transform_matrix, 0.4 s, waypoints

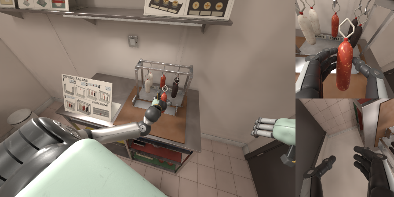R 526 -232 1197, 49 -1 -87, 1 100 -1, 45, tips 0 -32 145, 23 31 146, 0 31 147, -23 31 146. L 616 235 1030, 89 14 -43, 22 -97 13, 35, tips 0 26 144, 23 -26 146, 0 -26 146, -23 -26 146. Base. Camera 122 45 1587, 58 37 -72, 54 -84 0
right matrix: -0.871 0.008 0.491 0.526 0.003 1.000 -0.010 -0.232 -0.491 -0.007 -0.871 1.197; gripper: 0.045; thumb: 0.000 -0.032 0.145; index: 0.023 0.031 0.146; middle: 0.000 0.031 0.147; ring: -0.023 0.031 0.146
left matrix: 0.396 0.219 0.892 0.616 0.210 -0.967 0.144 0.235 0.894 0.130 -0.429 1.030; gripper: 0.035; thumb: 0.000 0.026 0.144; index: 0.023 -0.026 0.146; middle: 0.000 -0.026 0.146; ring: -0.023 -0.026 0.146
base: 0.000 0.000 0.000

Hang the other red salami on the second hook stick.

right matrix: -0.871 0.008 0.491 0.525 0.004 1.000 -0.010 -0.234 -0.491 -0.007 -0.871 1.197; gripper: 0.046; thumb: 0.000 -0.032 0.144; middle: 0.000 0.031 0.146
left matrix: 0.062 0.281 0.958 0.636 0.053 -0.959 0.278 0.280 0.997 0.033 -0.074 1.046; gripper: 0.020; thumb: 0.000 0.007 0.138; index: 0.023 -0.015 0.144; middle: 0.000 -0.015 0.144; ring: -0.023 -0.015 0.144
